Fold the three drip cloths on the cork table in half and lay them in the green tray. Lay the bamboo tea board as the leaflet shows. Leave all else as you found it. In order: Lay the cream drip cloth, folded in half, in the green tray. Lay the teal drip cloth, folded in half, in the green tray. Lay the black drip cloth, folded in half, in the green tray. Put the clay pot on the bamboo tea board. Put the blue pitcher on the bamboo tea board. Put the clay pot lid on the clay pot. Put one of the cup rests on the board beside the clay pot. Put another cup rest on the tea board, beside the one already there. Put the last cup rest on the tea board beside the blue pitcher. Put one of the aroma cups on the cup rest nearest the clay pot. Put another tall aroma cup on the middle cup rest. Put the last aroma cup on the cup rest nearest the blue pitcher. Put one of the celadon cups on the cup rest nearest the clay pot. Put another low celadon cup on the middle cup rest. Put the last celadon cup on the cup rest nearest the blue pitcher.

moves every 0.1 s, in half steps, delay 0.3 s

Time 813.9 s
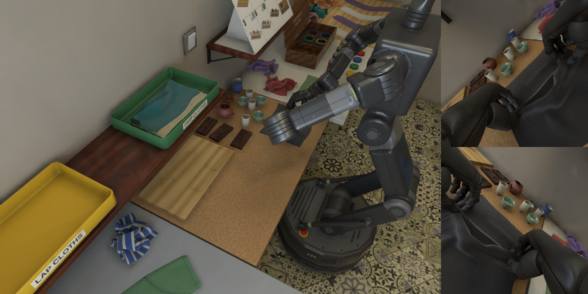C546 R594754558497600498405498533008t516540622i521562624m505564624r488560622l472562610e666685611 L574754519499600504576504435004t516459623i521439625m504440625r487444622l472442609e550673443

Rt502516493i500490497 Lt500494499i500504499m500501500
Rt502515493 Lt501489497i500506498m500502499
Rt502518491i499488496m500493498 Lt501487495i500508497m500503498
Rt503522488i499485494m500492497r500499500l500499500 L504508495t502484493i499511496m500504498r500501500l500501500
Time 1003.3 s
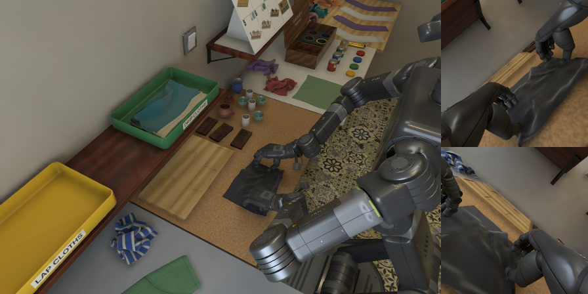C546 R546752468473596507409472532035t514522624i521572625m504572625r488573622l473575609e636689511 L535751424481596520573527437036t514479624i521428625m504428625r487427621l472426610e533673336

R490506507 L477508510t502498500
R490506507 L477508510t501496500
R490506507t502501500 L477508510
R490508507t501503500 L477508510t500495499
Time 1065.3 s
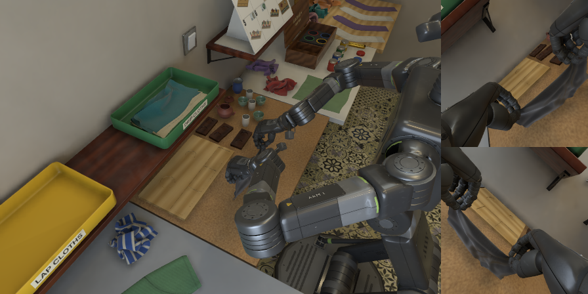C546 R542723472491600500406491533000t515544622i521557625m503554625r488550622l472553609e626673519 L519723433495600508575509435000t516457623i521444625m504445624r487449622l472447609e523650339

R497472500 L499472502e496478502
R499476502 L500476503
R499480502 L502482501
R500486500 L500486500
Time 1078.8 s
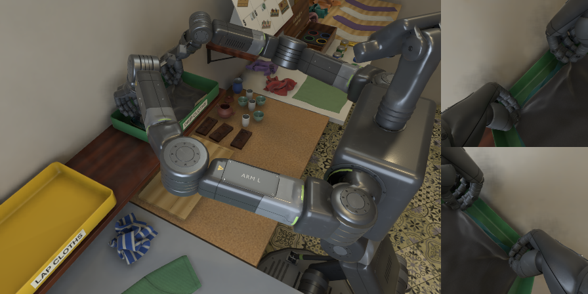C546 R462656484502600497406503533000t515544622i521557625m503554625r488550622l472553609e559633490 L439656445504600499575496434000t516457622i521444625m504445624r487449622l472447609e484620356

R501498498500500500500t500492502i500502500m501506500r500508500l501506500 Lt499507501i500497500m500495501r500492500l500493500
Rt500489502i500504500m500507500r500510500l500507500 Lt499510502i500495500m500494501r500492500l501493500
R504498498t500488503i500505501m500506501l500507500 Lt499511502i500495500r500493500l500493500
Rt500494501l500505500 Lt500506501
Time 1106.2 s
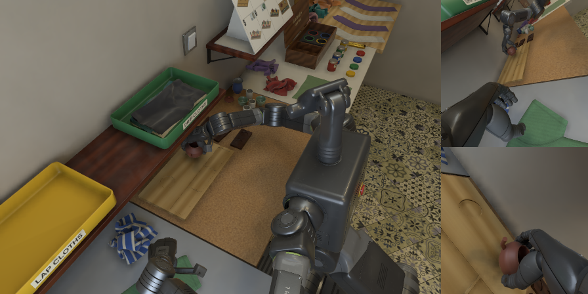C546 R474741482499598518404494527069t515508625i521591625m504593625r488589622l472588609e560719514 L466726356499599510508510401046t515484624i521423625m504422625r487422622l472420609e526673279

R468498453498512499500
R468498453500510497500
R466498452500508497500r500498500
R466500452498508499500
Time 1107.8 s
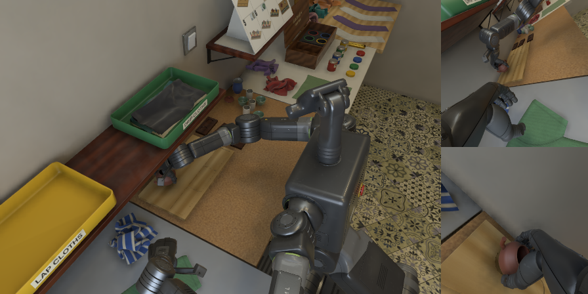C546 R448743449509598516413500550069t516508625i521591625m504592625r488589621l472588609e529705478 L466726356499599510508510401046t515484624i521423625m504422625r487422622l472420609e526673279

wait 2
R503500502
R503502502e499492502
R503504502e499488504
R504502501e499486504
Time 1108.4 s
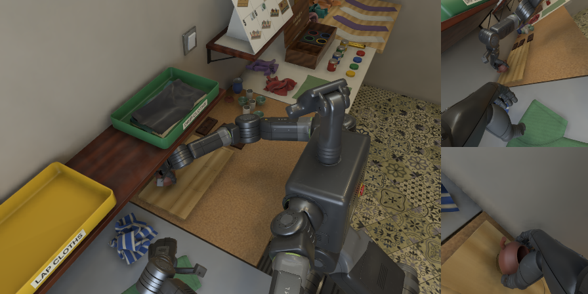C546 R448743448509598516414500550069t516508625i521591625m504592625r488589621l472588609e529705477 L466726356499599510508510401046t515484624i521423625m504422625r487422622l472420609e526673279

R506504502e499490504
R506502502e499490504
R503500502
hold
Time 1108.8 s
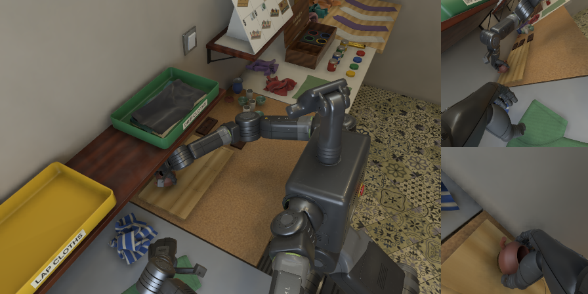C546 R449744449509598516414500550069t516508625i521591625m504592625r488589621l472588609e529703478 L466726356499599510508510401046t515484624i521423625m504422625r487422622l472420609e526673279

R502498501498500499500
hold
hold
R503498500
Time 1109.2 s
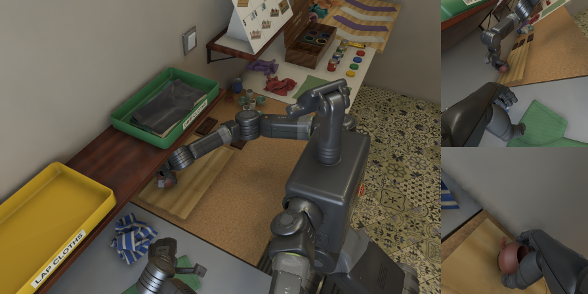C546 R449745449509598516414500550069t516508625i521591625m504592625r488589621l472588609e529702479 L466726356499599510508510401046t515484624i521423625m504422625r487422622l472420609e526673279

R503502500e498490499
Re499486502
R503502502
R504502501t499517499r500498500e499490502
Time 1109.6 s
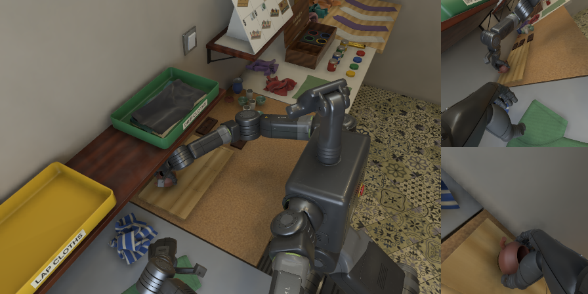C546 R449745449509598515414501550069t516508625i521591625m504592625r488589621l472588609e529702479 L466726356499599510508510401046t515484624i521423625m504422625r487422622l472420609e526673279

R503502500e498488499
R502500501e498488499
hold
hold
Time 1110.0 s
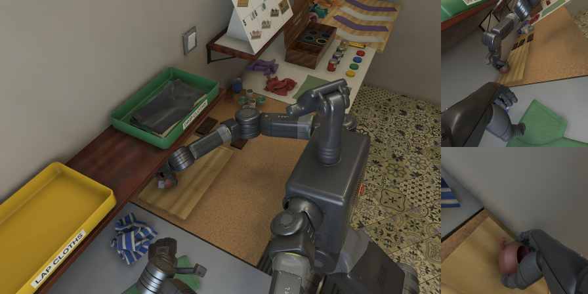C546 R449747449509598515414500550069t516508625i521591625m504592625r488589621l472588609e528700480 L466726356499599510508510401046t515484624i521423625m504422625r487422622l472420609e526673279

hold
Rt500509500i500495500m501497500r500499500
Rt500501500i500501500m500500501r500501500
Rt500499500m500501500l500501500
Rt500499500i500502500m500502500r500502500
Rt500499500r500502500l500502500
Ri500501500
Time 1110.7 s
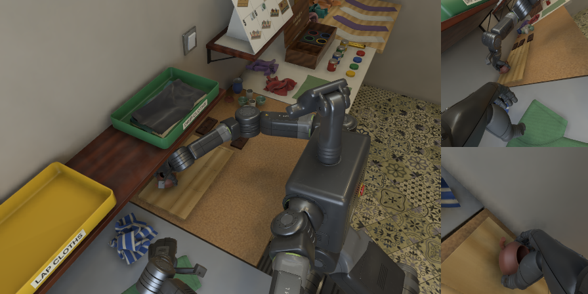C546 R449747449509598515414500550071t516506625i521592625m504593625r488589621l472588609e528699480 L466726356499599510508510401046t515484624i521423625m504422625r487422622l472420609e526673279

Rt500496500i500503500m500503500r500504500l500504499
Ri500502500m500502500
Rt500495500r500504500l500505498
Rr500504500l500505498
Rt499494499i500504500m500503500r500505501l500507497
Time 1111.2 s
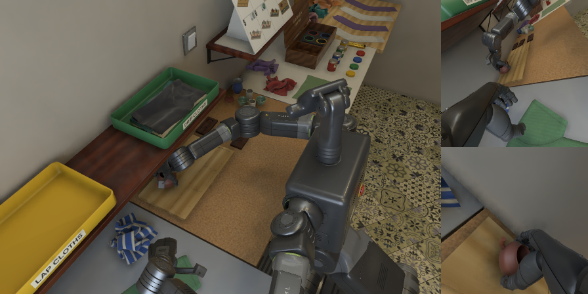C546 R449747449509598515414500550075t516504625i521594625m504595625r488592621l472589609e528699480 L466726356499599510508510401046t515484624i521423625m504422625r487422622l472420609e526673279

hold
hold
Rt500498500
Rt500496500i500503500m500503501r500503500l500502499
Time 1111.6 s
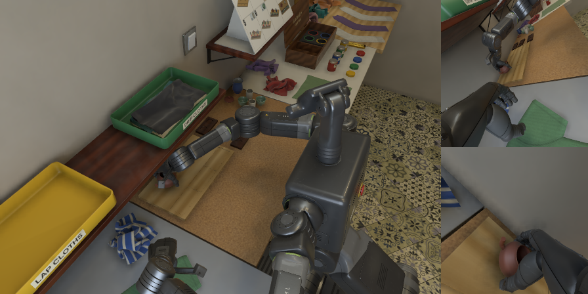C546 R449747449509598515414500550083t515499625i521597625m504597625r488598621l472597606e528699480 L466726356499599510508510401046t515484624i521423625m504422625r487422622l472420609e526673279

hold
hold
hold
hold
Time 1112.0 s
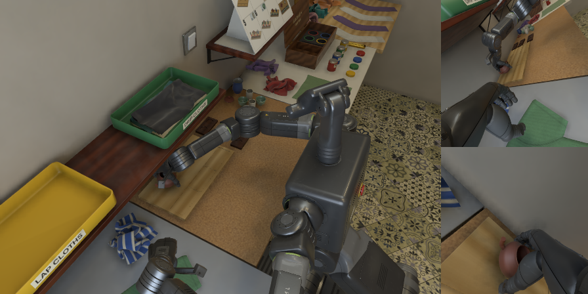C546 R449747449509598515414500550093t515493624i521602625m504601625r488601622l472600604e528699480 L466726356499599510508510401046t515484624i521423625m504422625r487422622l472420609e526673279

hold
R506482505499500504500t500498500i500501500m500502500r500502500l500502499
R513466510500500507500i500502500r500503500
R525458524502500511500e513476542
R535462536502502511500r500501500e521476556
R544470551502502514500
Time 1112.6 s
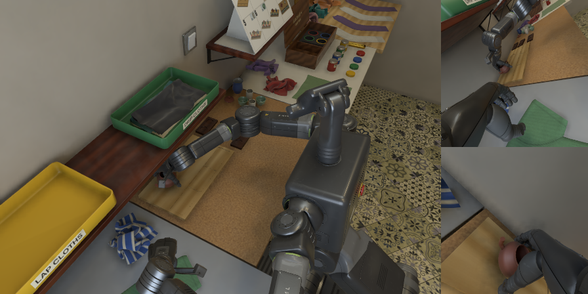C546 R449745449508599515414499550096t515490624i521603625m504603626r488603622l472602604e528699480 L466726356499599510508510401046t515484624i521423625m504422625r487422622l472420609e526673279

R553476560500504513500r500499500
R558482566503504512500i500499500
R558484569502504511500t500501501i500499501m500499500r500499500l500499500
R557486568502506511500e553496570
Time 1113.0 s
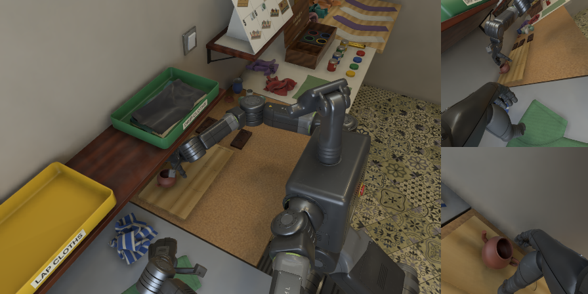C546 R456739457499599516414491551096t515490624i521604624m504604626r487605622l472603603e533695491 L466726356499599510508510401046t515484624i521423625m504422625r487422622l472420609e526673279

R555488566500508507500i500499501r500499500l500499500
R552488564499508504500m500499500
R552488564499508504500t500501501i500498501m500498500r500498500l500500501
R554488565499508504500t500505502m499500500
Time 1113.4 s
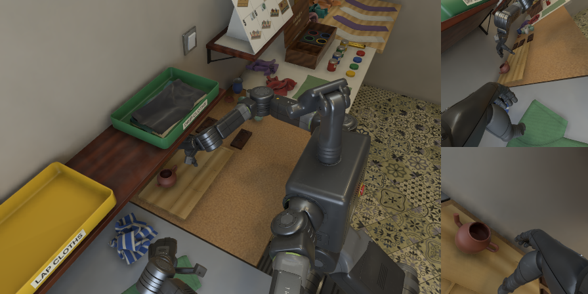C546 R466736470492598517417483554096t515490624i521603625m504603626r488604622l472602603e543696507 L466726356499599510508510401046t515484624i521423625m504422625r487422622l472420609e526673279

R555488564499508504500t500501501m500499500e560494547
R555490566499508504500t500503501i500501500r500499500l500499501e564492545
R554490565499508504500t500507502i500498501m500498500r500499500e566494542
R552492567499510504500t500499500i500501500m500501500e567498540
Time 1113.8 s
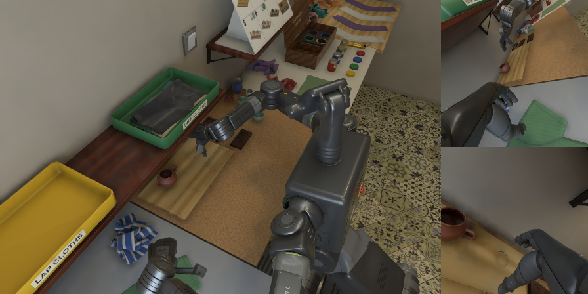C546 R476734482489598517421481558093t515494625i521601626m504602626r488602622l472602604e554696517 L466726356499599510508510401046t515484624i521423625m504422625r487422622l472420609e526673279

R551492566498510506500t500504501i500498501m500499500r500499500l500499501e570498537
R550492567498508506500t500496499i500501500m500498500r500499500e573498532
R550492567499508504500t500498500i500501500m500500499r500498500e576496529
R548494569499508504500t500504500i500499500m500499500e575496526
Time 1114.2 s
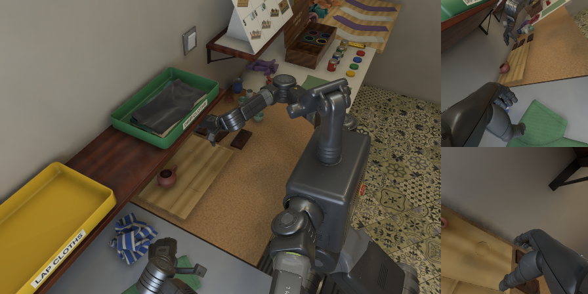C546 R486732495487598517425479563090t515497626i521601626m504602626r488601622l472600605e567695526 L466726356499599510508510401046t515484624i521423625m504422625r487422622l472420609e526673279

R548498569499508504500t500500499i500498500m500498500r500498500l500499501e576498522
R544498571499510504500i500498500m500499500e572496517
R543496570500512503500t500500501m500499500r500498500l500498501
R542498571500514503500t500497499m500498500r500499500
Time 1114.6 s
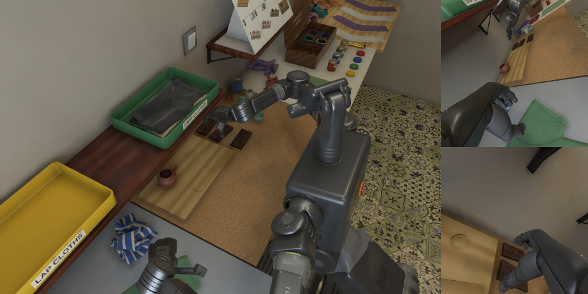C546 R496732508484597517430477567088t515497625i521600626m504600625r488599622l472600605e582694532 L466726356499599510508510401046t515484624i521423625m504422625r487422622l472420609e526673279

R540500573502514501500t500500499i500497500m500497500r500498500
R538500576502514501500r500499500
R536500575502512501500t500501499i500497499m500498500r500498500l500499500
R536498575502512501500t500501499
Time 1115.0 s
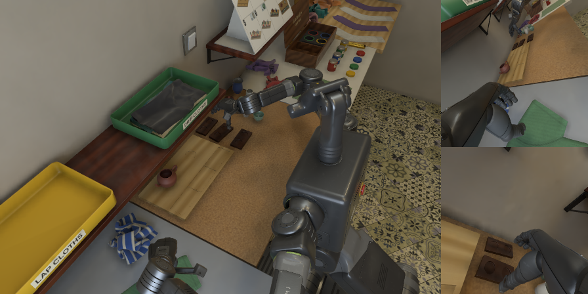C546 R504731522483597518436475573088t515495625i521599626m504598625r488598622l472597606e595693535 L466726356499599510508510401046t515484624i521423625m504422625r487422622l472420609e526673279

R535500576500514500500t500503500i500499500m500498500r500498500
R534500578500514500500t500502500e538490499
R531500576502514501500t500504501i500496501r500498500l499502499e536488499
R531498576502514501500t500509501i500493500m500498500
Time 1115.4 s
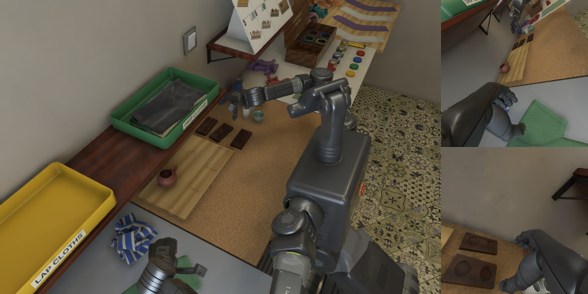C546 R511731537485597521443474578083t515498624i521595625m504596625r488596622l473593608e606693535 L466726356499599510508510401046t515484624i521423625m504422625r487422622l472420609e526673279

R531500576502514501500t499500500i500501500m500499500l499502499
R531500576502514501500t500504500i500501500m500498500r500499500
R528502576502514501500t500497499m500498500r500498500l500502499
R526500575502514501500t500501500i500498500m500499500
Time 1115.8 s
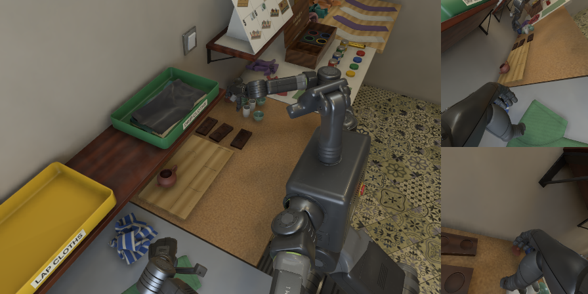C546 R517732552487597522450474583073t515504625i521590626m504594625r488594622l473592608e614691535 L466726356499599510508510401046t515484624i521423625m504422625r487422622l472420609e526673279

R524502575502514501500t500505500i500495500m500498500
R522502577500512500500t500499500i500502500m500499500l499503499
R517502578500512500500t500504500i501500500m500498500r500499500l499503499
R513502580500512500500t500497499i500501499m500499500
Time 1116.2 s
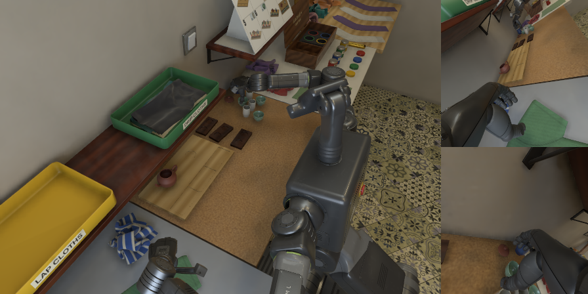C546 R522732567488596524458473587073t515503625i521591626m504592625r488592622l473590609e618691535 L466726356499599510508510401046t515484624i521423625m504422625r487422622l472420609e526673279

R508502579500512500500l499501500e480496503
R504502581500512500500t500501500m500499500
R500502580500512500500t500499500i500499500r500499500l500501500
R499506572500510500500
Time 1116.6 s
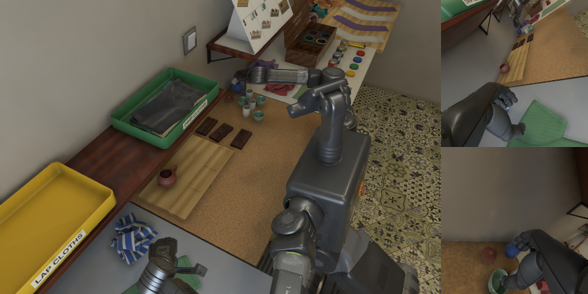C546 R525733583491596525466474590070t515505625i521591625m504590625r488591622l473591608e617692535 L466726356499599510508510401046t515484624i521423625m504422625r487422622l472420609e526673279

R498504563500510500500t500499500
R498502549
R498500533502506501500
R500498517
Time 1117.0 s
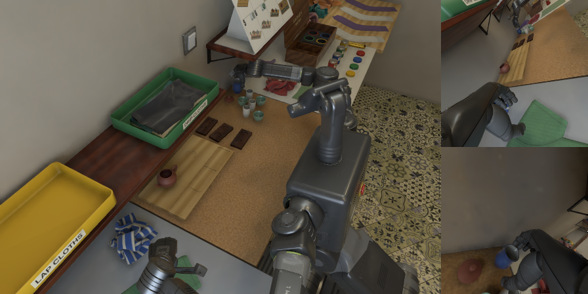C546 R525734598493597524472475593071t515504624i521590625m504590625r488591622l473591609e611692535 L466726356499599510508510401046t515484624i521423625m504422625r487422622l472420609e526673279

hold
hold
hold
hold
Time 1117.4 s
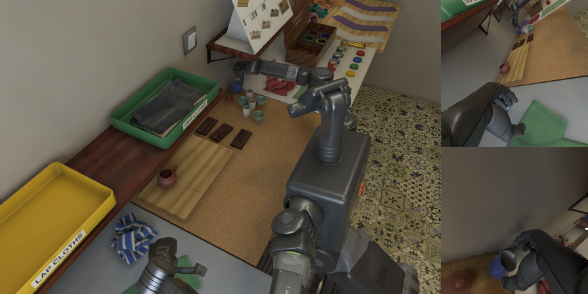C546 R525735604493597525476474594071t515504624i521590625m504590625r488590622l473591609e607692535 L466726356499599510508510401046t515484624i521423625m504422625r487422622l472420609e526673279

R500502500498500499500
R499506502t500501500i500499500r500499500l500501500
R498510503498500499500
R498514503496500499500i500499500l499500500
R498516503m500499500l500499500
R499516502496500499500t500501500i500499500m500498500r500498500
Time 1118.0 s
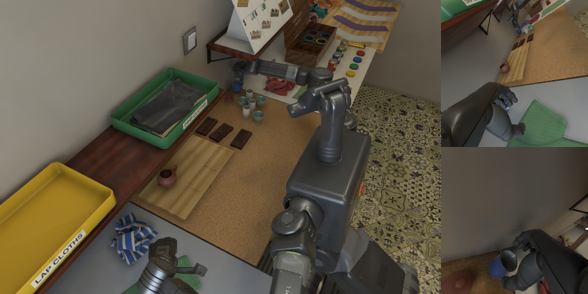C546 R525736604494597524475475594070t515504624i521589625m504590625r488590622l473591608e606693535 L466726356499599510508510401046t515484624i521423625m504422625r487422622l472420609e526673279

R499518502496500499500t500505500i500497500m500499500l500499500
R499516502494500498500t500502500i500498500m500498500
R500516500494500498500t500505500i500497500
R502512501496500499500t499500500i500499500m499500500l500499501
